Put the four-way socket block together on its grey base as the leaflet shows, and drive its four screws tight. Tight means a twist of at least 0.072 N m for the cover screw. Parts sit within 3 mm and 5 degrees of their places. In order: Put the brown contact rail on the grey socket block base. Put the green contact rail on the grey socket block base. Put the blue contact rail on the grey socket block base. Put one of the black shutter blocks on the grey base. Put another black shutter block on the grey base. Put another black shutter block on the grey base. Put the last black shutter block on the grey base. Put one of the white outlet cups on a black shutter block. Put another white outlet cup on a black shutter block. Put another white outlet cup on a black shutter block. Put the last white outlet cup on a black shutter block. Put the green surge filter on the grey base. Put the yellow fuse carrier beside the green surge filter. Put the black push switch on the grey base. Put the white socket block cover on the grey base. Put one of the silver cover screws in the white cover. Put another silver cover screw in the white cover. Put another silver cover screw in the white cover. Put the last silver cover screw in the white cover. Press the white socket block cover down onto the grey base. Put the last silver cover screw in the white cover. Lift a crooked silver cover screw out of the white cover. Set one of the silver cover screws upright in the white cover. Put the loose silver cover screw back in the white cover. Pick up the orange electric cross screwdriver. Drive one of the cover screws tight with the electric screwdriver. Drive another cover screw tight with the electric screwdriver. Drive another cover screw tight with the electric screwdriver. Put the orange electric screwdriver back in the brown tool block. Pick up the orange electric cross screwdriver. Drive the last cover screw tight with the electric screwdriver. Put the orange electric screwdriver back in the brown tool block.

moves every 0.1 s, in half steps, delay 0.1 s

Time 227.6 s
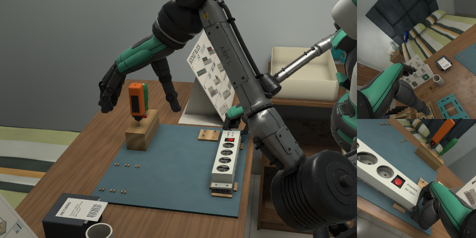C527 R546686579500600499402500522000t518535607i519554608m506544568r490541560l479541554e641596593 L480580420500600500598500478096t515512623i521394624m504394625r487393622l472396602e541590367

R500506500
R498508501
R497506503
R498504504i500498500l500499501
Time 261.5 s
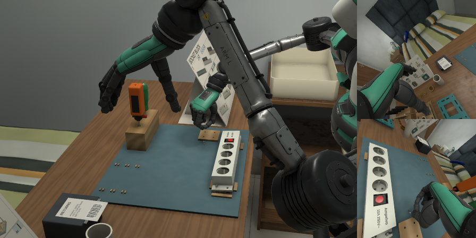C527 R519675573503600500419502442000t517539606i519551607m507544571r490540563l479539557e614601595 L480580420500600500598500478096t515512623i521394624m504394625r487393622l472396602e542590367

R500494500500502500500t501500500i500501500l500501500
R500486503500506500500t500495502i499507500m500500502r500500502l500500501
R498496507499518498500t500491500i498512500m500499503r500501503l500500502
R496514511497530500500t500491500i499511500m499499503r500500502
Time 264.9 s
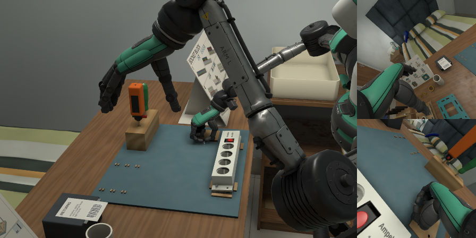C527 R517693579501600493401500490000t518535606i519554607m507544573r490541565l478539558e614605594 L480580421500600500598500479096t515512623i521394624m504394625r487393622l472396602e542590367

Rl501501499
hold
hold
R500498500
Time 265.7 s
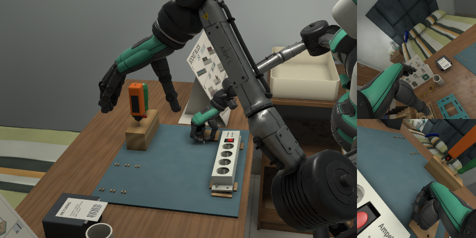C527 R517692579501600493400500490000t517535606i519554608m507544571r490541563l479540557e614605594 L480580421500600500598500479096t515512623i521394624m504394625r487393622l472396602e542590367

R503488503517514502500
R501492504524518501500
R502492506527522501500
R499492506526522500500
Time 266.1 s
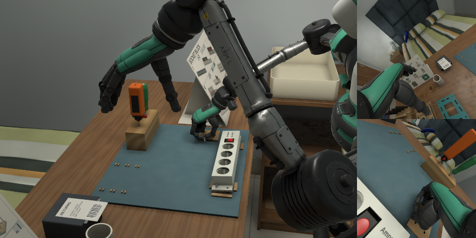C527 R517689580501600504400501499000t517535606i519554608m507544571r490541563l479540557e615604595 L480580421500600500598500479096t515512623i521394624m504394625r487393622l472396602e542590367

R501494504526522500500
R499496506527522498500t500501500i500499499
R499496506526522497500t500501501i500498500m499500504r500500503l500499503e469506494
R499496506526522497500t500504501
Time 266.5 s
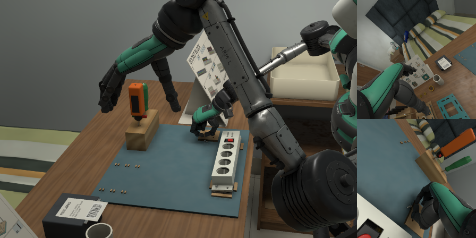C527 R518688582504598521401500514000t518537606i519553608m507544570r490541563l479540557e613605594 L480580421500600500598500479096t515512623i521394624m504394625r487393622l472396602e542590367

R499494506526520494500t500504500m500500503
R501498504525520492500t500505500
R499496506525522492500t500501499i500498499
R498498504521518493500t500501499m500500498r500500499l500500499
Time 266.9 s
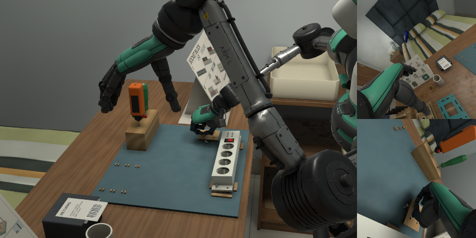C527 R518687584511592537404501529000t517540607i519552608m506543574r490541566l479539560e606607593 L480580420500600500598500479096t515512623i521394624m504394625r487393622l472396602e542590367

Rr500500498l500500498
Rm500500497r500500498
Rr500500498l500501498
R502498499498500501500
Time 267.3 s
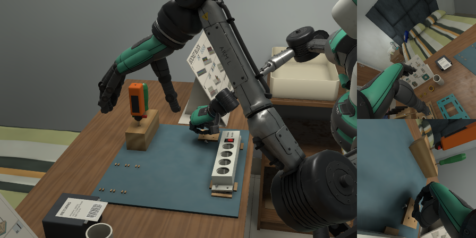C527 R518687585517588544407501536000t517540606i519551608m507543572r490541564l479539558e602609591 L480580420500600500598500478096t515512623i521394624m504394625r487393622l472396602e542590367

R502492499493498504500t500497500i499503499m500500501r500500501l501500500
R503490497481494508500t500492501i499510500m500500502r500500502l500500502
R506494495466488512500t500491500i498512500l500499502
R509502492456484516500t500493500i499509500m500500502r500500502l500500502
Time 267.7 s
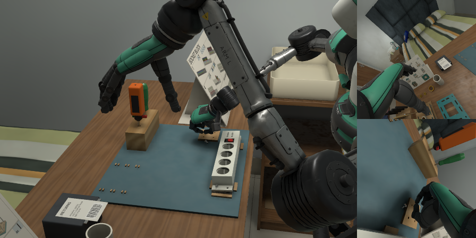C527 R518686584514591539406500535000t517536607i519555607m507543572r490541564l479539558e604608592 L480580420500600500598500479096t515512623i521394624m504394625r487393622l472396602e542590367

R510508490452482517500
R506512492454484517500
R503516495465488511500
R503514497478492508500
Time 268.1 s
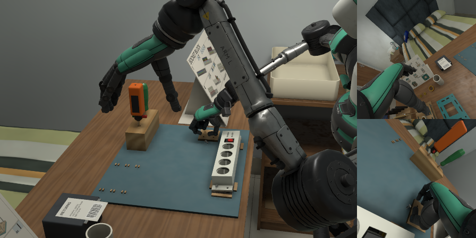C527 R519687581501599511403498524009t517530607i518564608m507543574r490541566l478539560e616604595 L480579421500600500598500478096t515512623i521394624m504394625r487393622l472396602e542590367

R500508497490496503500
R502502499
hold
hold
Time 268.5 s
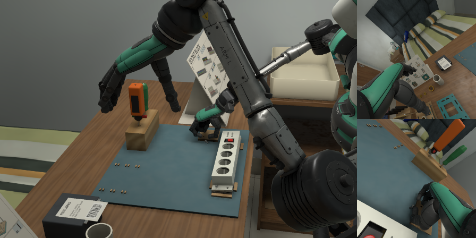C527 R519689580497600501402497521009t517530607i518564608m507543574r490541566l479539560e618604595 L480580420500600500598500479096t515512623i521394624m504394625r487393622l472396602e542590367

R503508500498500501500
R504518499500500503500
R504524499
R502522499
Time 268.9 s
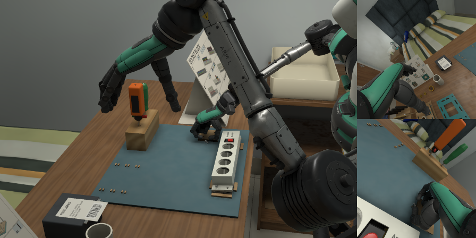C527 R519691580496600501402496521009t517530607i518564608m507543574r490541566l479539560e618604595 L480580420500600500598500479096t515512623i521394624m504394625r487393622l472396602e542590367

R496512501
R493504501
R491500502
R493500501
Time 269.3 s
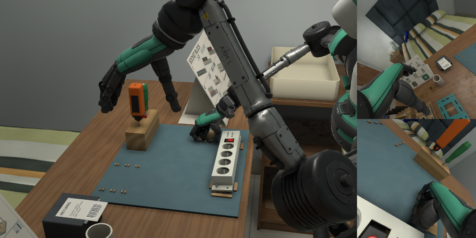C527 R518694580496600501402496521009t517529607i518564608m507543574r490541566l479539560e616606595 L480580420500600500598500479096t515512623i521394624m504394625r487393622l472396602e542590367

R493498498
R496498495
R495500494
R495500494
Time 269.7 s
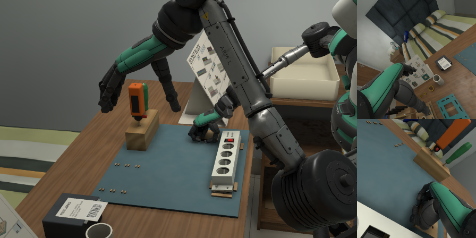C527 R517693580496600501402496521009t517529607i518564608m507543574r490541566l479539560e615606594 L480580421500600500598500479096t515512623i521394624m504394625r487393622l472396602e542590367

R493500495
R493498495
R495498497
R496498498
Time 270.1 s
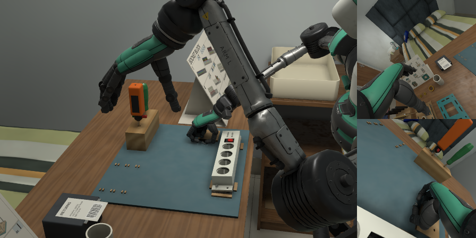C527 R516693579496600501402496521009t517529607i518564608m507543574r490541566l479539560e614607594 L480580420500600500598500479096t515512623i521394624m504394625r487393622l472396602e542590367

R500496497
R504490499
R508484504499500498500
R510480510499500496500
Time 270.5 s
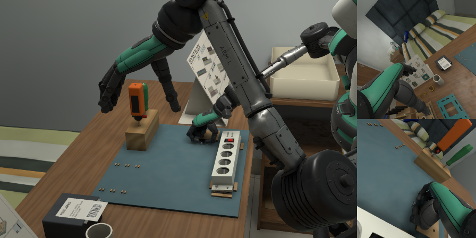C527 R516692579496600501402496521009t517529607i518564608m507543574r490541566l478539560e614607594 L480580421500600500598500479096t515512623i521394624m504394625r487393622l472396602e542590367

R510480510499500496500
R510486510499500496500
R506492508
hold
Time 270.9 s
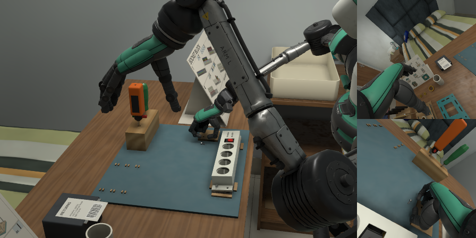C527 R518689580499600500402499521009t517529607i518564608m507543574r490541566l478539560e617605595 L480580420500600500598500479096t515512623i521394624m504394625r487393622l472396602e542590367

hold
hold
R500496500499492498500t500501500i500499500
R499492498499482498500
R497492497499468498500
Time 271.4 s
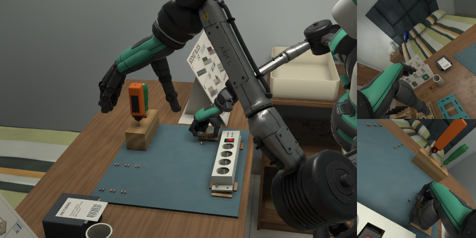C527 R518689580500600499402500520009t517530607i518564608m507543574r490541566l479539560e617604595 L480580420500600500598500479096t515512623i521394624m504394625r487393622l472396602e542590367

R498496494497456497500
R496498495498446494500
R493498495498440494500
R492498494499436496500
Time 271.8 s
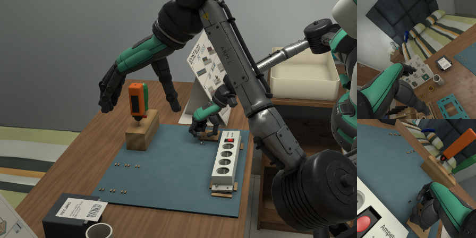C527 R518688580502600499400502492008t517530607i518563608m507543574r490541566l479539560e616603595 L480579420500600500598500478096t515512623i521394624m504394625r487393622l472396602e542590367

R492498494497434497500e464506494
R492500491496432495500
R492498491498434494500
R495502491501434494500
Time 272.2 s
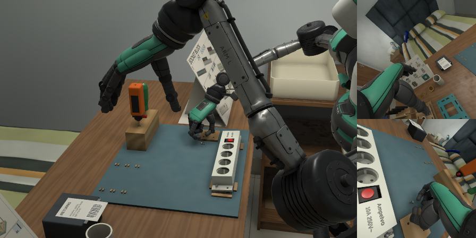C527 R516688579506600499414505450008t517530607i518563608m507543574r490541566l479539560e609605594 L480579421500600500598500478096t515512623i521394624m504394625r487393622l472396602e542589367

R494502492502436496500
R494502492502440496500
R495504494502448496500
R497506497502462496500
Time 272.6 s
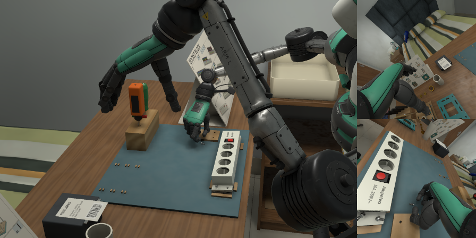C527 R515688577509600503444508418008t517530607i518563608m507543574r490541566l479539560e598609590 L480580421500600500598500479096t515512623i521394624m504394625r487393622l472396602e542589367

R497508497500474497500
hold
hold
R501500502
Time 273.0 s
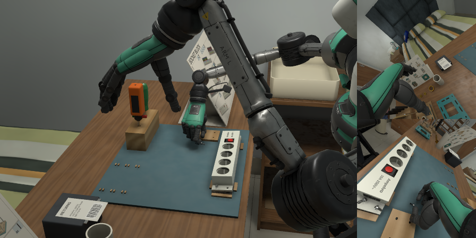C527 R514689577510599505462509408008t517530607i518563608m507543574r490541566l479539560e592611587 L480580420500600500598500479096t515512623i521394624m504394625r487393622l472396602e542589367

hold
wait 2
R499508498500498500500
R499514498
R500520497
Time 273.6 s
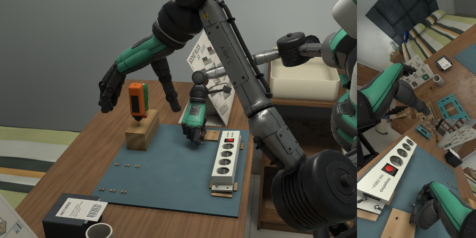C527 R514691577510599505462509408008t517530607i518563608m507543574r490541566l479539560e592611587 L480580420500600500598500479096t515512623i521394624m504394625r487393622l472396602e542589367

R500518500
R500512500
hold
hold
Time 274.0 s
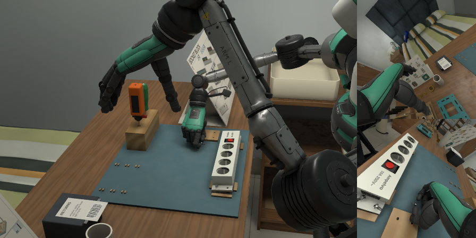C527 R514693577510599505462509408008t518530606i518563608m507543574r490541566l479539560e591613586 L480580420500600500598500478096t515512623i521394624m504394625r487393622l472396602e542589367

Rt500504500i500495500
hold
Rt500504500i501495500
Ri501495500
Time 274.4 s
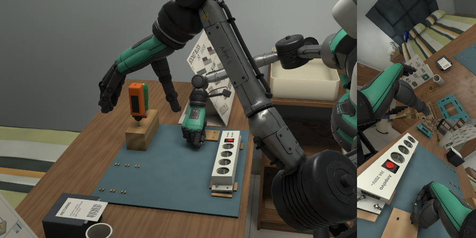C527 R514693577510599505462509408003t518534606i518559608m507543574r490541566l479539560e591613586 L480580420500600500598500478096t515512623i521394624m504394625r487393622l472396602e542589367

Rt500502500i501495500
Rt500502500i500495500
Rt500498500i499500500
Rt500499499i500499499m500500499r500500499l500500499
